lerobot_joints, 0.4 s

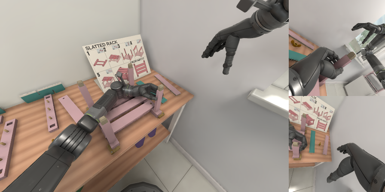R joints 127 68 -78 109 -92 94 -140, 465 -328 1088, 0 0 -100, 100 0 0, 96, tips 15 -12 123, 21 106 124, 4 106 125, -13 107 122, -28 104 102. L joints 67 -2 -47 44 131 -79 -2, 491 -146 908, -85 -52 2, -52 85 -9, 23, tips 21 -29 124, 23 -67 126, 5 -66 126, -12 -65 121, -28 -62 109. Torso joints 179. Base. Camera 161 -16 1263, 69 -14 -71, -17 -99 3
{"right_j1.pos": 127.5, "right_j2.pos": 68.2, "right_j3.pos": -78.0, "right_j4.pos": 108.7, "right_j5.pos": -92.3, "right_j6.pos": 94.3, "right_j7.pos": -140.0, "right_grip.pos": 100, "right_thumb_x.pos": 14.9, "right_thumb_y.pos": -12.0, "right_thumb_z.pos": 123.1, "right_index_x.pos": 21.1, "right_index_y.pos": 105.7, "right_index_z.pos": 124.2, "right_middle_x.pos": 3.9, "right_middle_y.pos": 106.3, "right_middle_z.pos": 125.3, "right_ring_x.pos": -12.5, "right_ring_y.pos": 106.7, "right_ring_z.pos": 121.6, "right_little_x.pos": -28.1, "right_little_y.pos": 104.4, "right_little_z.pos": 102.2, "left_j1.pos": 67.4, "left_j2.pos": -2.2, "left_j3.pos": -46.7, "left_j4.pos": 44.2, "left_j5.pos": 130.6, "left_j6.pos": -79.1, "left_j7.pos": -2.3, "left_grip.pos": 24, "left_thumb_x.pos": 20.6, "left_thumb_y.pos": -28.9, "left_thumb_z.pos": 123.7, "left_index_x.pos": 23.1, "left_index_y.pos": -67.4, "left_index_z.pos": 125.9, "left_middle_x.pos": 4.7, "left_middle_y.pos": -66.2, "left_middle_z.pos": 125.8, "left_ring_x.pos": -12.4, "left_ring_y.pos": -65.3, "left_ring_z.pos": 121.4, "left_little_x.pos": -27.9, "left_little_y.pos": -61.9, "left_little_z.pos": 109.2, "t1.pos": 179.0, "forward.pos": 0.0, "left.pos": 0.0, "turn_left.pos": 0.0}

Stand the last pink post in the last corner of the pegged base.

{"right_j1.pos": 127.8, "right_j2.pos": 68.1, "right_j3.pos": -77.8, "right_j4.pos": 108.6, "right_j5.pos": -92.2, "right_j6.pos": 94.6, "right_j7.pos": -140.0, "right_grip.pos": 100, "right_thumb_x.pos": 14.9, "right_thumb_y.pos": -12.0, "right_thumb_z.pos": 123.1, "right_index_x.pos": 21.1, "right_index_y.pos": 105.6, "right_index_z.pos": 124.2, "right_middle_x.pos": 3.9, "right_middle_y.pos": 106.3, "right_middle_z.pos": 125.3, "right_ring_x.pos": -12.6, "right_ring_y.pos": 106.7, "right_ring_z.pos": 121.6, "right_little_x.pos": -28.2, "right_little_y.pos": 104.3, "right_little_z.pos": 102.2, "left_j1.pos": 67.9, "left_j2.pos": -0.9, "left_j3.pos": -49.1, "left_j4.pos": 46.1, "left_j5.pos": 131.2, "left_j6.pos": -77.7, "left_j7.pos": -0.5, "left_grip.pos": 8, "left_thumb_x.pos": 20.0, "left_thumb_y.pos": -45.9, "left_thumb_z.pos": 118.2, "left_index_x.pos": 21.5, "left_index_y.pos": -56.9, "left_index_z.pos": 122.9, "left_middle_x.pos": 4.6, "left_middle_y.pos": -60.7, "left_middle_z.pos": 123.8, "left_ring_x.pos": -12.4, "left_ring_y.pos": -63.3, "left_ring_z.pos": 120.9, "left_little_x.pos": -27.8, "left_little_y.pos": -61.8, "left_little_z.pos": 109.3, "t1.pos": 177.9, "forward.pos": -0.2, "left.pos": -0.1, "turn_left.pos": 0.0}
